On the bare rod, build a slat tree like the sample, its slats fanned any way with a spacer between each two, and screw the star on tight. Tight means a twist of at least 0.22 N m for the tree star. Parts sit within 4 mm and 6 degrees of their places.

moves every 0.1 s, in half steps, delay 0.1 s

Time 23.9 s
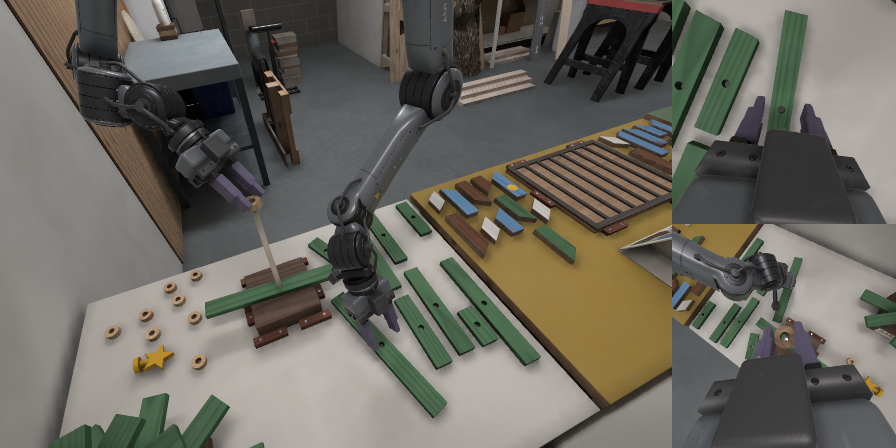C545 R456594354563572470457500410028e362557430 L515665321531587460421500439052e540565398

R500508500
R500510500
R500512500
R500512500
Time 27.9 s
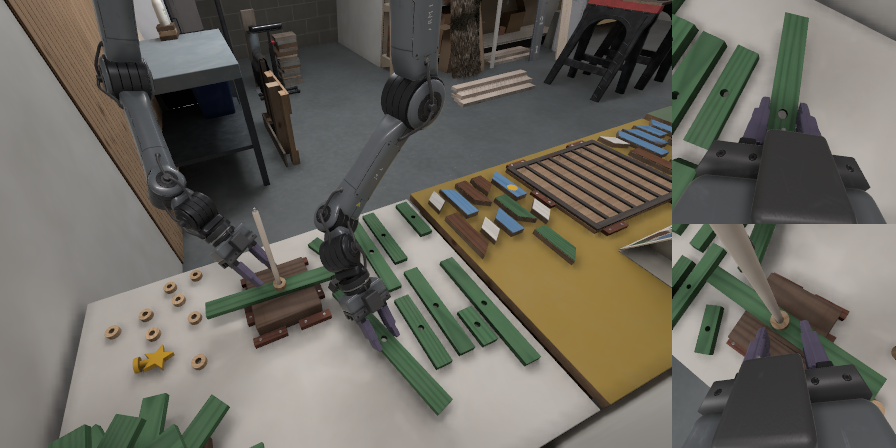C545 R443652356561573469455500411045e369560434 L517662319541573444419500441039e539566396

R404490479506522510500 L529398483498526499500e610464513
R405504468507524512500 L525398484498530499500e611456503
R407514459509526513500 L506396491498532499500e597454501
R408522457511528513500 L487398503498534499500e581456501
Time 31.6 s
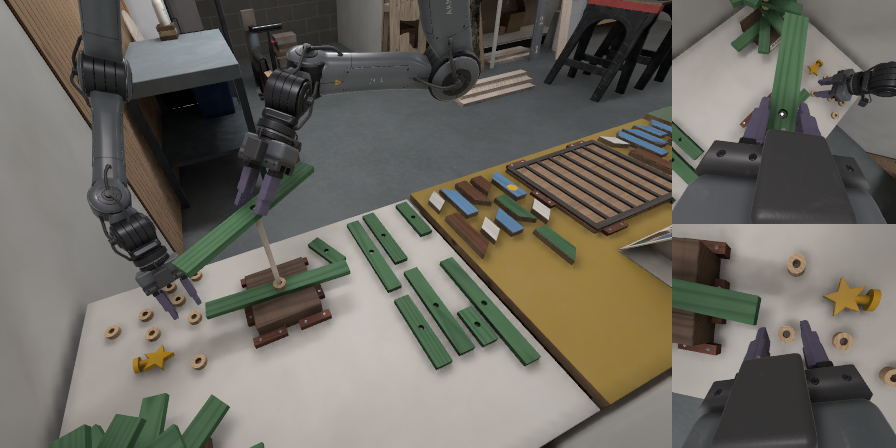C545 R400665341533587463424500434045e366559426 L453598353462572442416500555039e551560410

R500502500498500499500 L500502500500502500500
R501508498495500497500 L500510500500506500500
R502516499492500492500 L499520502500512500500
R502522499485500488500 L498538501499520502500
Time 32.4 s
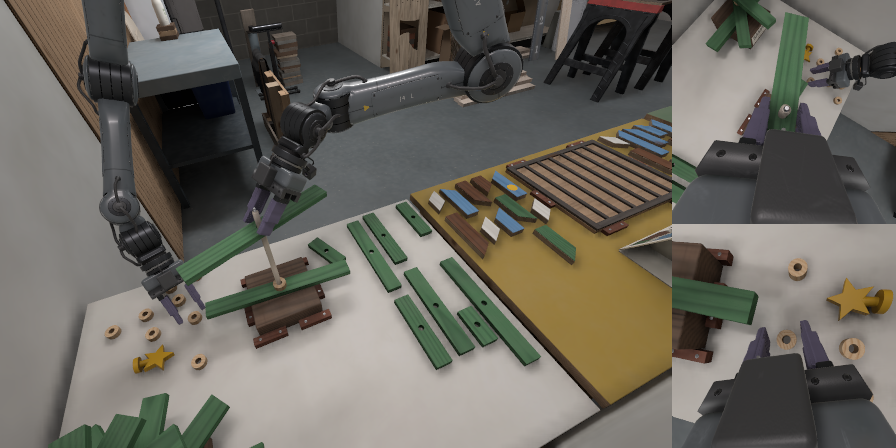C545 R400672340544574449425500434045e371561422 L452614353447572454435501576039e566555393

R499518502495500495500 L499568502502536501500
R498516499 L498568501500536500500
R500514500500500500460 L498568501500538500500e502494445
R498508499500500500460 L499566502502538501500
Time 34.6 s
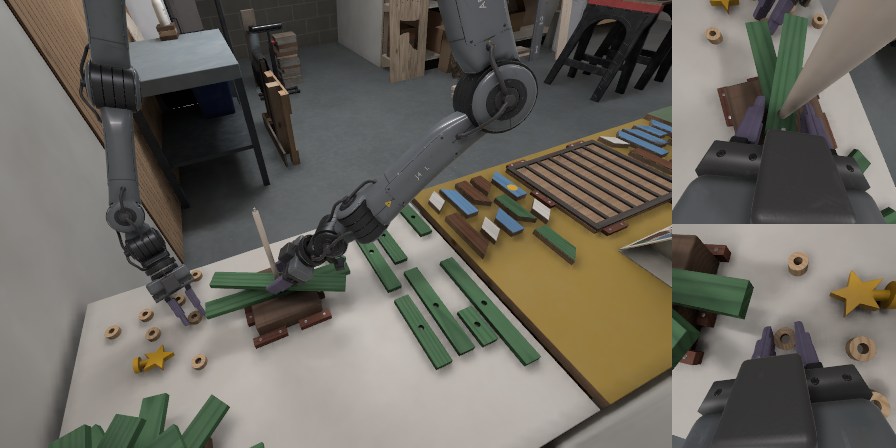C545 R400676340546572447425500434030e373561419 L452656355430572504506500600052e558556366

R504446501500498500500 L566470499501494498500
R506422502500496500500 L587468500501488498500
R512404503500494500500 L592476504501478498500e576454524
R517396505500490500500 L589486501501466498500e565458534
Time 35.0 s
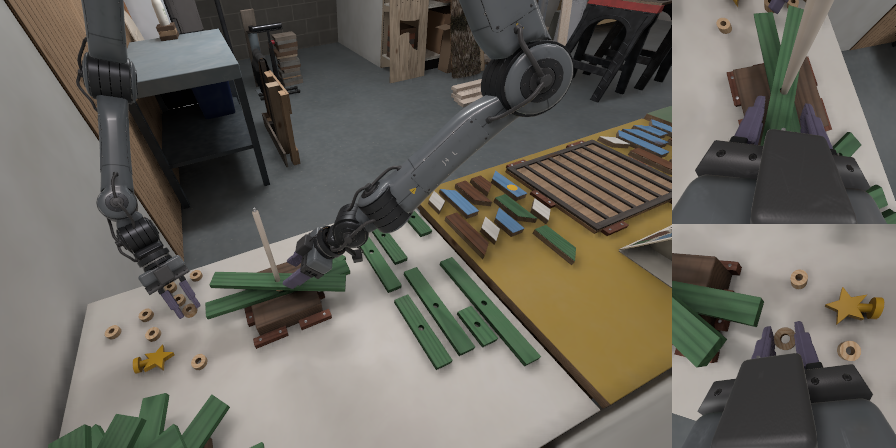C545 R401662340546572449426500433030e364558432 L468649354431573500500500600052e573547369

R523394506501488498500 L582494501499462496500
R529396508499486498500 L578500502499462496500
R537398508498486499500 L572502503501462496500
R545400510500486500500 L570504502501462496500
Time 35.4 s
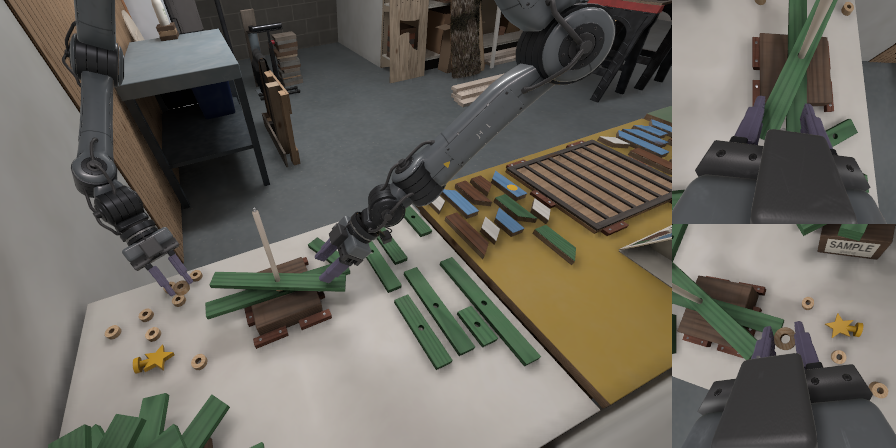C545 R407638342551572453432499426030e355551439 L486648355436575481472500596052e583540378

R551402511501484498500 L568506502501462496500
R555406512501484498500 L564506502501462496500
R561410512501484498500 L562506502501462496500
R567414514500484500500 L562508502503462497500
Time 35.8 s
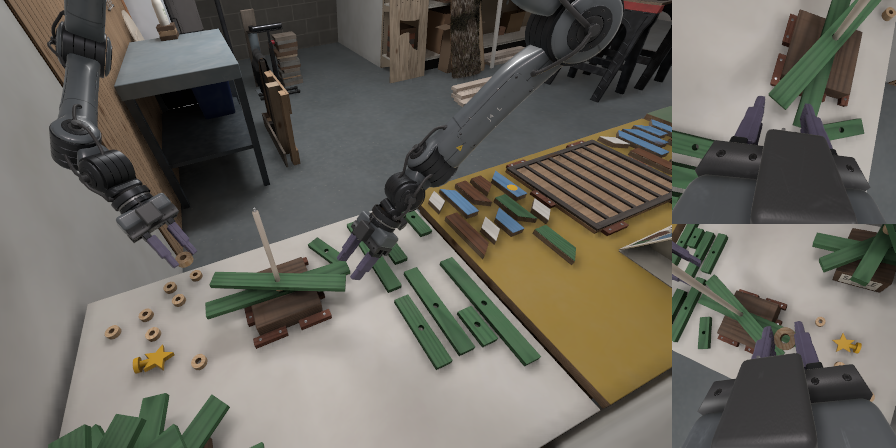C545 R418617345556572459441500419030e351548440 L500649355446577465445500584052e587537386

R570416517500486500500 L562510502503462497500
R572418517501486498500 L561510504503462497500
R574424518501486498500 L559510505503462497500
R578434517500488500500 L560510501503462497500
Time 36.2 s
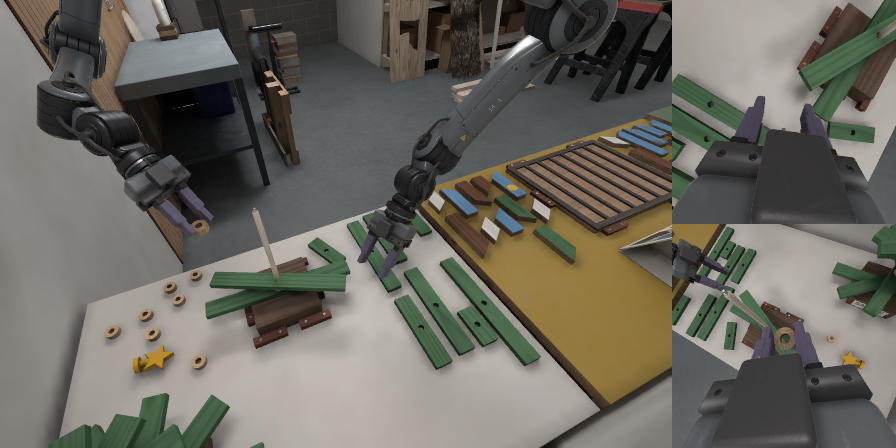C545 R434599348560572465450500413030e351549434 L514651356460579454424499565052e588536393

R576454518500490500500 L560510501503464497500e501498519
R574476518500492500500 L561512504503464497500
R564498515500494500500 L561512506505462497500
R551514511 L560512508505462497500
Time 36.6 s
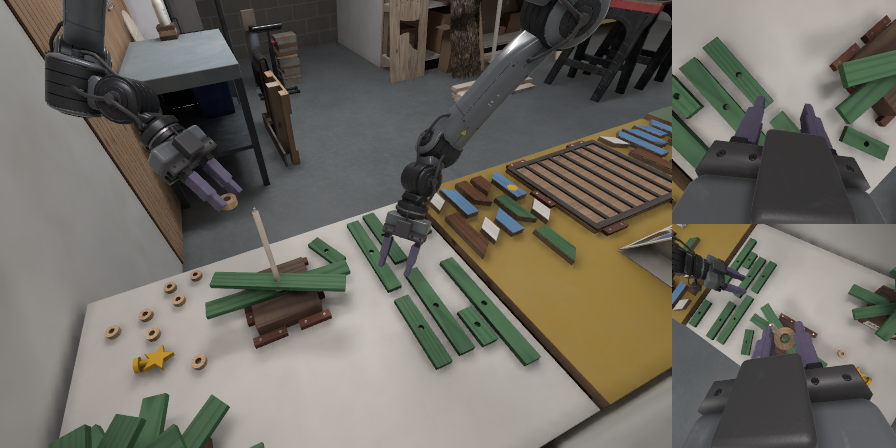C545 R450590352562572469456500410030e358554428 L527653357476581447409500541052e588536398

R529520508 L561512504504462499500
R514518504 L563514504504462499500
L565516505504464499500
R500504500 L567516505504464499500
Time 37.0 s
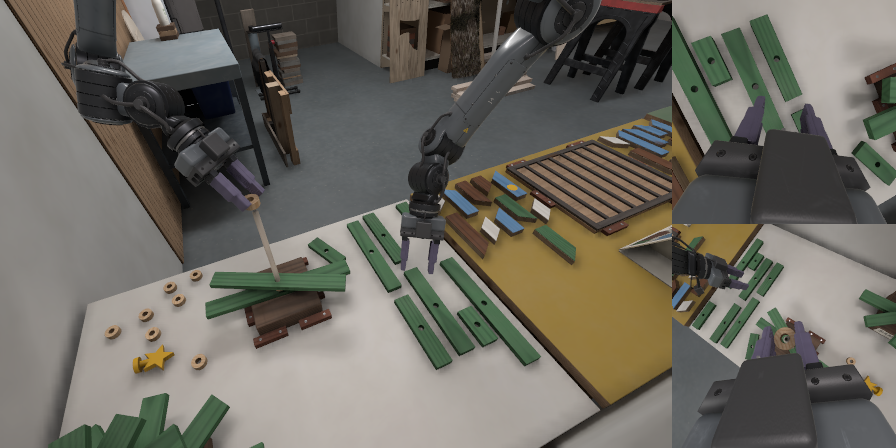C545 R456594353563572470457500410030e362556429 L541656358493583445401499513052e587535403

L569516506504462499500
L573516507504462499500
L577518508504462499500e501496504
L578520508504464501500
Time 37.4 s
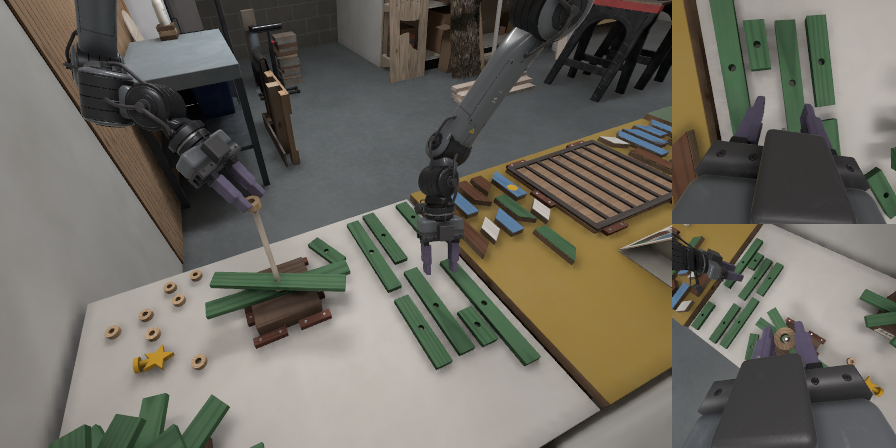C545 R456594353563572470457500410030e362556429 L557660359508585448401500484052e587535405

L575520506504468501500
L568518510504474501500
L550512507502486501500
L530508504502496501500
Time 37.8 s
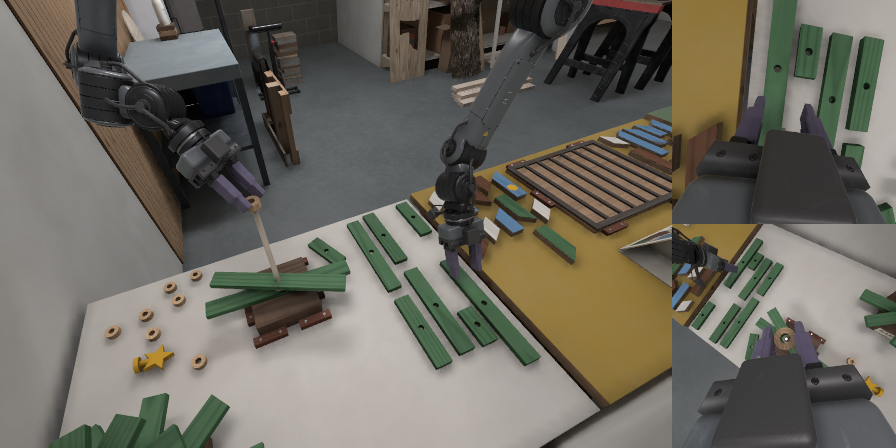C545 R456594353563572470457500410030e362556429 L573664361518586453407499462052e587534406

L515504500
hold
hold
hold
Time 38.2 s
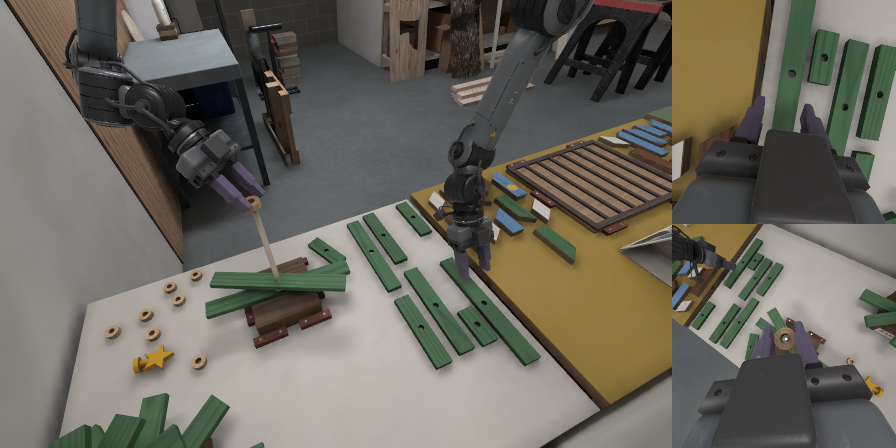C545 R456594353563572470457500410030e362556429 L575665361519587454408500462052e588534406

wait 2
R500504500
R500508500
R500510500
R500512500
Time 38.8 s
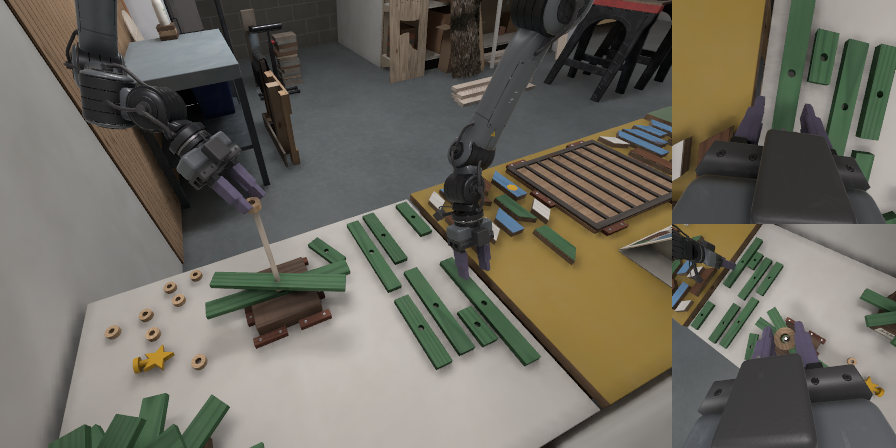C545 R456596353563572470457500410030e362556430 L575665361519587454407500462052e588534406

R500512500
R500510500
R500510500
hold
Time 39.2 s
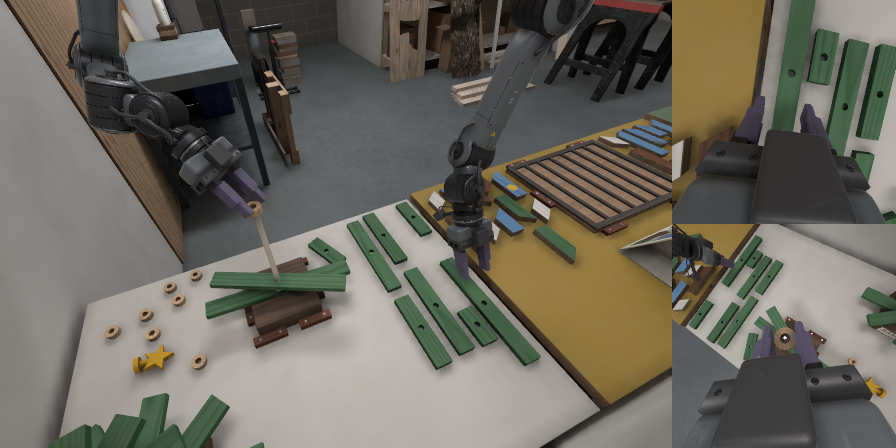C545 R456598353563572470457500410030e362557431 L575665361519587454407500462052e588534406

hold
hold
R500514500 L503500490500500500494
R500534500 L506500477
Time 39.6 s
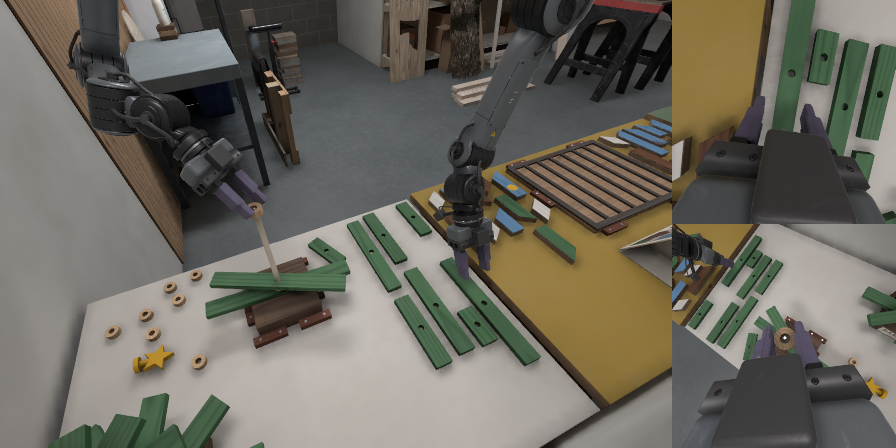C545 R456599353563572470457500410030e363557431 L576665360519587454407500462052e588534405

R500562500 L512500456
R500586500 L515500444
R500598500 L515500444
R500602500 L514500454
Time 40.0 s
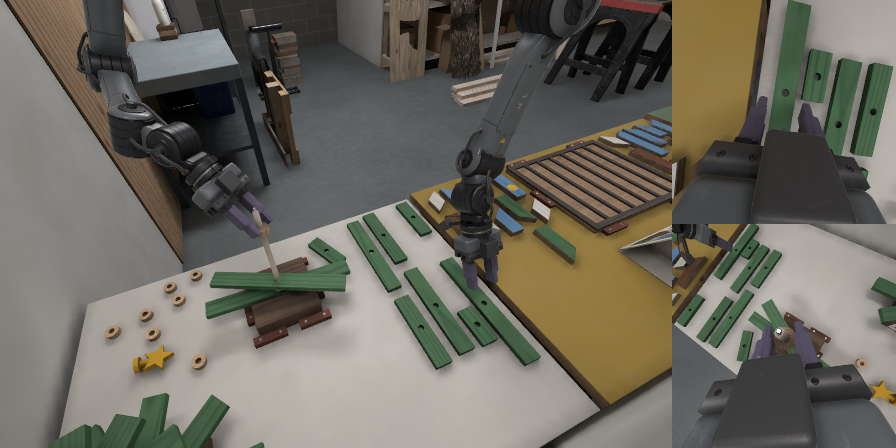C545 R456617353563572470457500410030e366558434 L578665349519587454407500462046e588534401

R499604502500500500500 L508500471
R499604502 L505498483
R499596502 L502500492
R498582499
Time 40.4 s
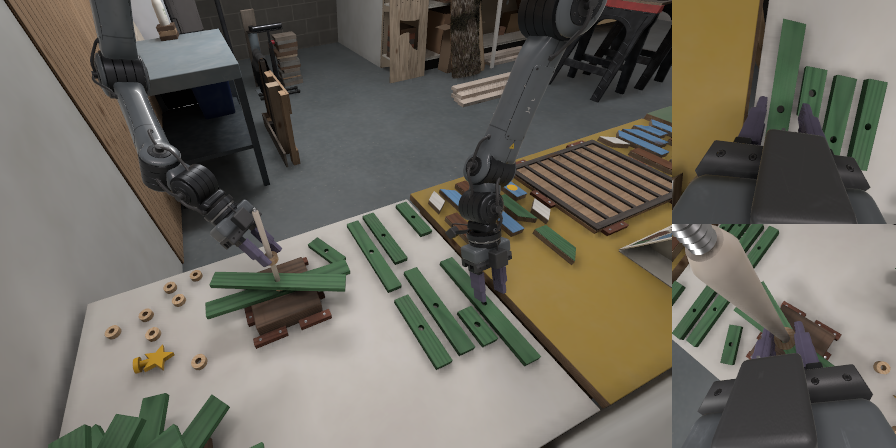C545 R456639353563572470457500410030e373561432 L580665345519587454408500462046e588534399

R498568499
R500554500
R499536502
R500520500500500500516
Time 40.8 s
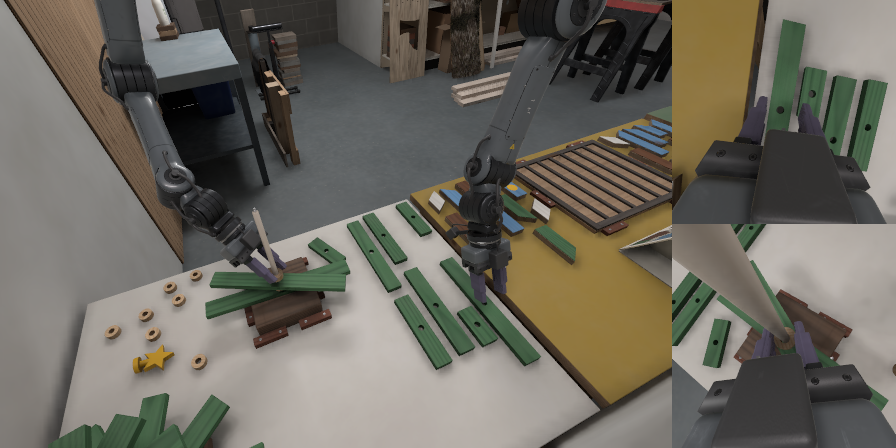C545 R456652354563572470457500410030e377563429 L580665345519587454407500462046e588535399

R498510499 L500500500
hold
hold
hold
hold
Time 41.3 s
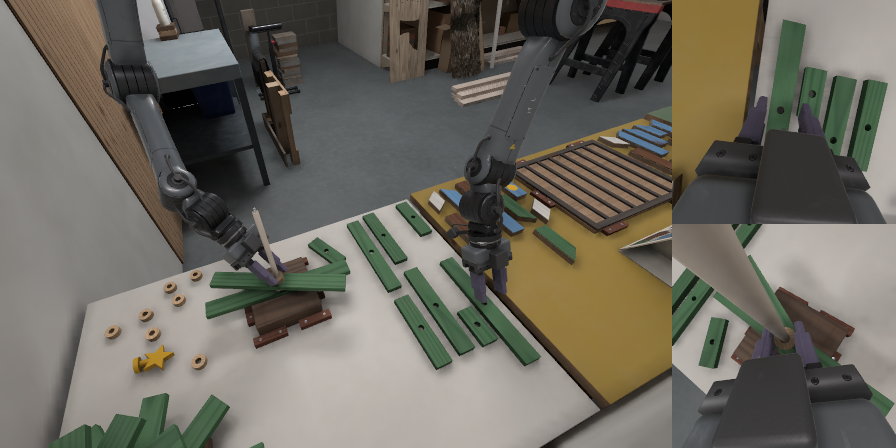C545 R456653353563572470457500410030e378563429 L580665345519587454407500462046e588535399

hold
hold
hold
hold
R488488505 L501508498495500497500
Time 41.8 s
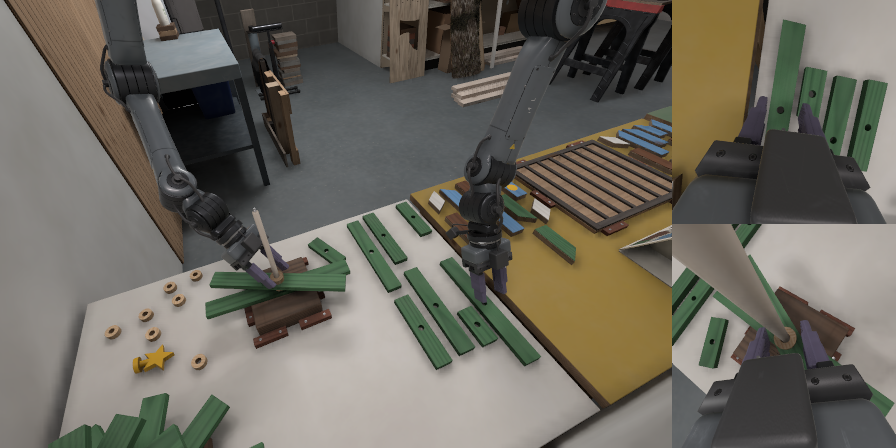C545 R456653353563572470457500410046e378563429 L580665345519587454407500462046e588535399

R472476513 L501516498489500495500
R439468525 L498522499481498493500
R419466530501500502500 L500524500478498490500
R404478534503502505500 L498524501480500490500
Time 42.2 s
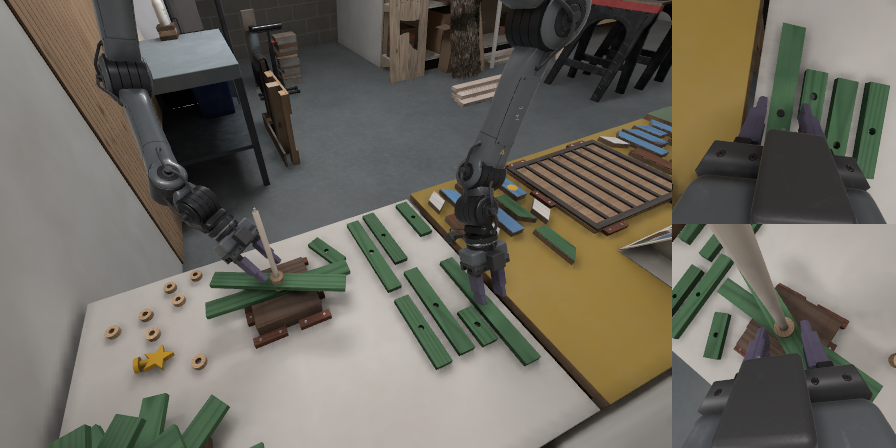C545 R447647357563572470457500410046e368559435 L580669344523581445408500461046e580543402

R398496533504502509500 L500520500482500491500
R399514531505502512500 L502518499487500494500
R397524528507504512500 L500518500492500498500
R400534527507504512500 L501516498
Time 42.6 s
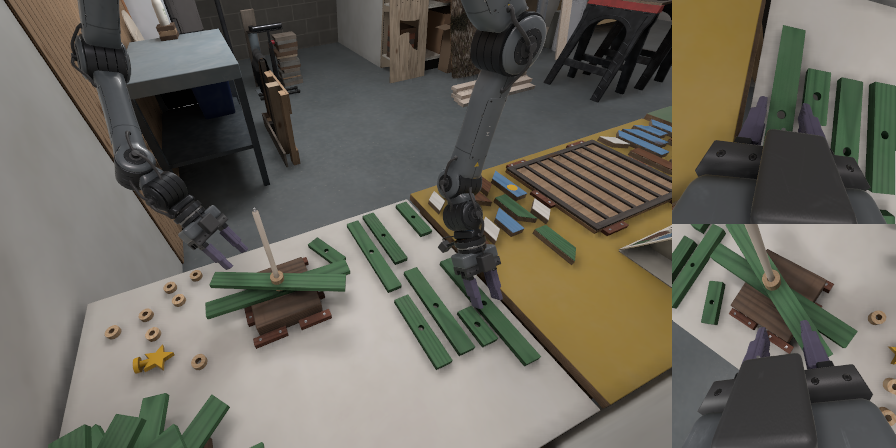C545 R425648364556578472455500411046e356552441 L580673344526572436408500462046e571550404

R402542528507504514500 L499518502501500498460
R402548526507502514500 L499520504502500499460
R405550524507502512500 L499520504505500497460
R418544520506502510500 L499520504507500496460
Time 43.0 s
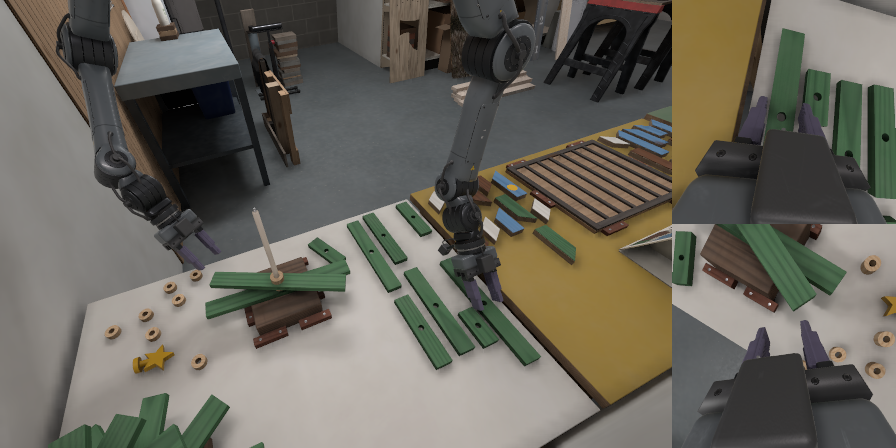C545 R403657370548584475453500412046e352548441 L580673344525570434408497462040e569551404

R434536515502502507500 L497520503507500496490
R454526510 L497520503507500498490
R471516509 L497520503507500498490
R486506505502500501500
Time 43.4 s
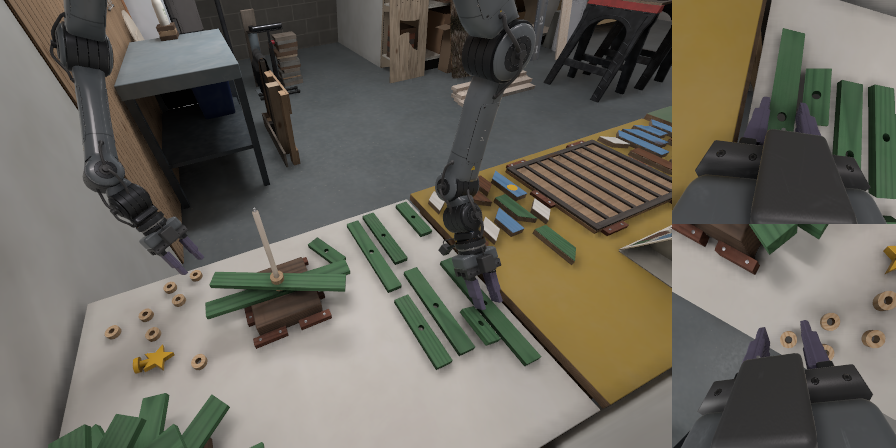C545 R391665373544586475452500412046e352548440 L581673344526571434408498462039e570551404

hold
hold
hold
hold
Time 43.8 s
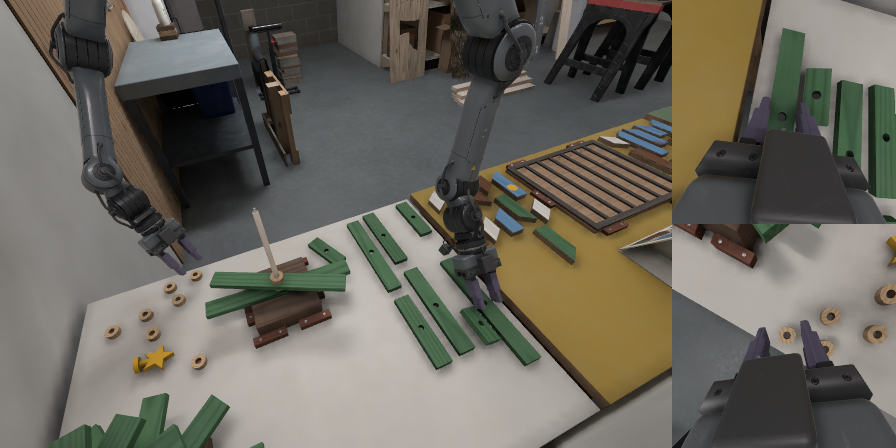C545 R390665374544586476452500412046e352548439 L581673344526571434408498462039e570551404

hold
hold
R496498501
R493498502
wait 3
L495512503e499504489
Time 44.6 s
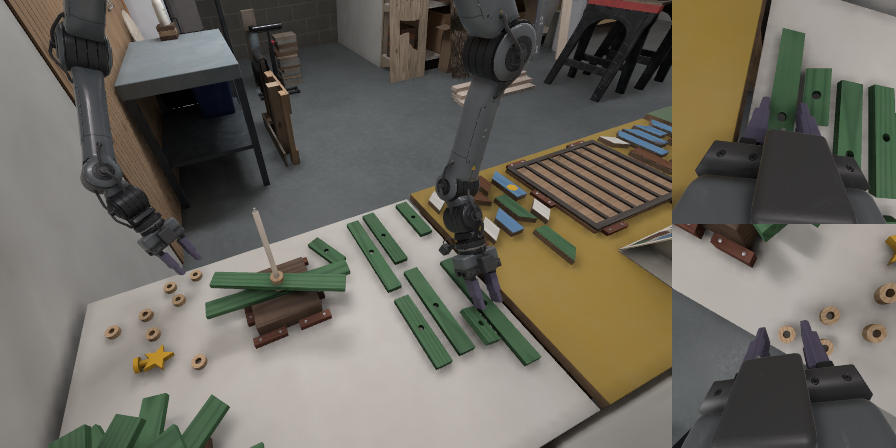C545 R390665374544586476452500412046e351548440 L581673344526571434408498462039e570551404

L497506505e506498491
L500504506
L504502507
L510502509
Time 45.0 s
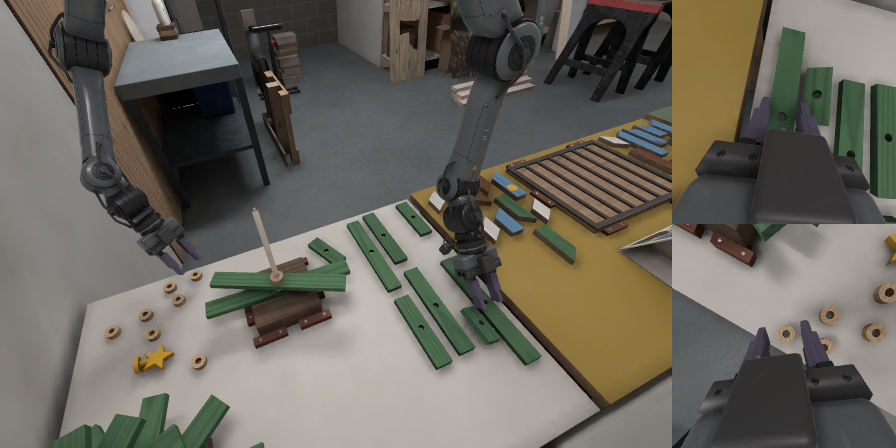C545 R389665374544587476452500412046e351548440 L581673344526572435408499462039e571550403

L514502508
hold
hold
hold
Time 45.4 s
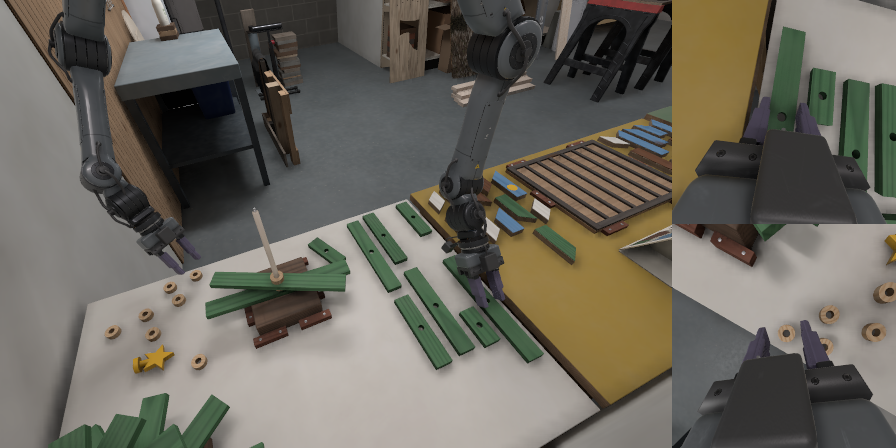C545 R389665374544587476452500412046e351548440 L583673345526572436407500462039e572550403

L501502502501500498510
L501502502501500498506
hold
hold
hold
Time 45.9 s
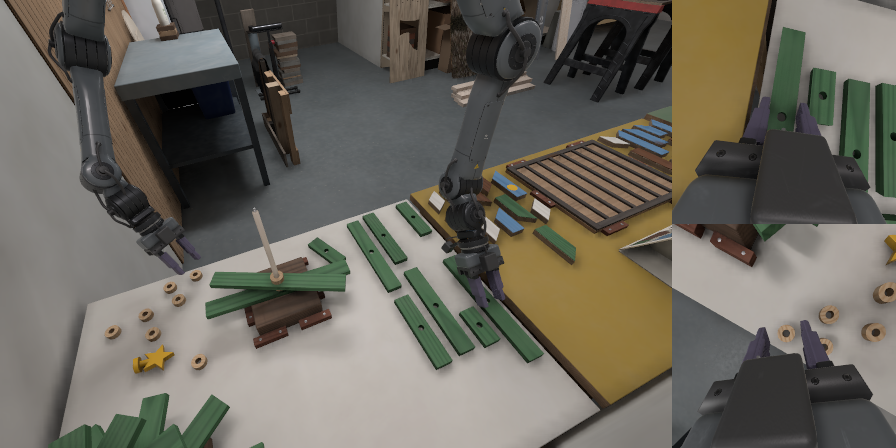C545 R389665374544587476452500412046e351548440 L583674345527572436407500462049e571550404

hold
L501502498
L500506500
L498510501
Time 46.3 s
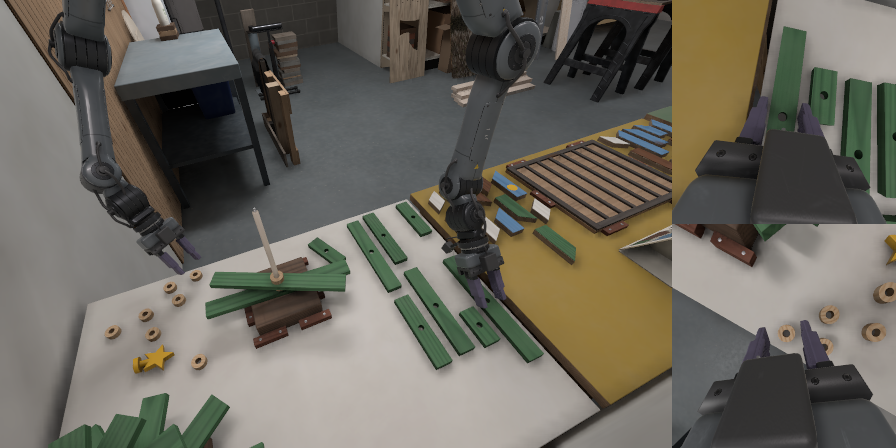C545 R390665374544587476452500412046e351548440 L583674345527572436407501462045e571551403

L498510501
L500508500500498500460
L501504498500498500460
L500504500500500500460
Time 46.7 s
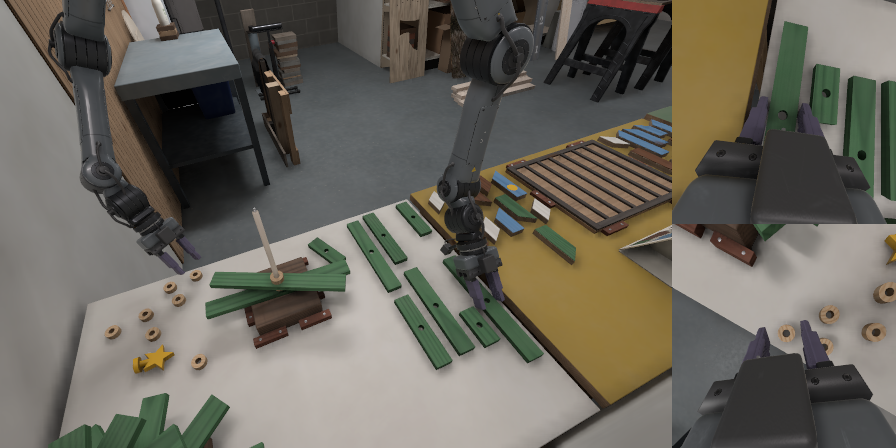C545 R389665374544587476452500412046e351548440 L583676345527572436408500461045e569552403

hold
L499502502500500500490
L499502502500500500490
L499502502499500502490
hold
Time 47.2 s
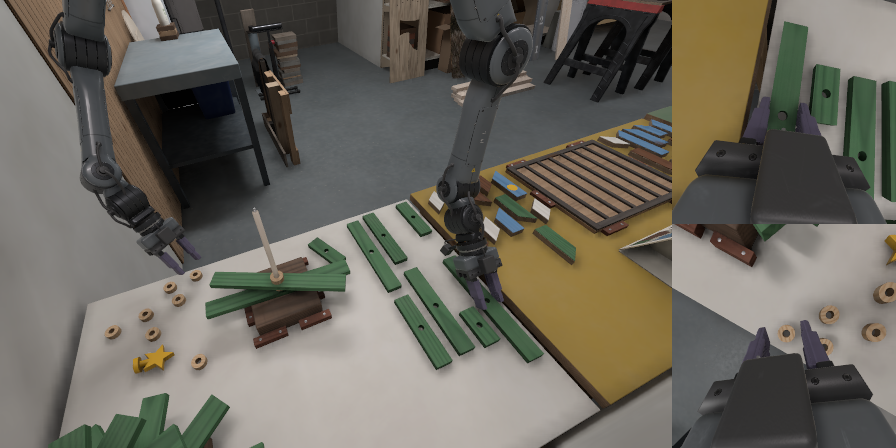C545 R390665374544587476452500412046e351548440 L583676345527572436408500461039e569552403

hold
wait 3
L498490501
L496474501
L485450500
